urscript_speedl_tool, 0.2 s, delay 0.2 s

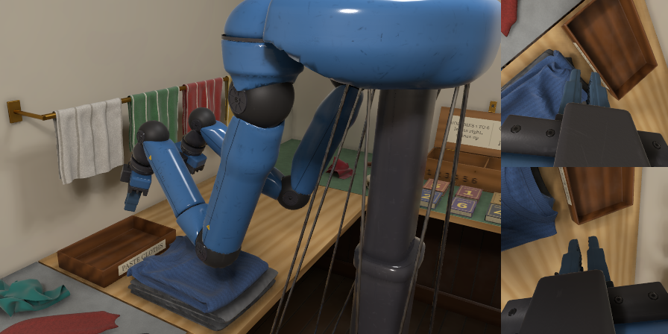R -205 518 1324, -35 91 23, -77 -42 49, 12. L -308 514 1151, -36 91 22, -16 -29 94, 12. Base. Camera 769, 1 33 94, 100 -2 0

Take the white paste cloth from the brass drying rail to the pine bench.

speedl(in_tool([0.016, 0.051, -0.067, -0.19, 0.00, 0.00]), a=5) # right
rq_move(221) # right
speedl(in_tool([0.050, 0.021, -0.072, -0.04, 0.23, 0.64]), a=5) # left
rq_move(221) # left
set_base([0.000, 0.000, 0.00])
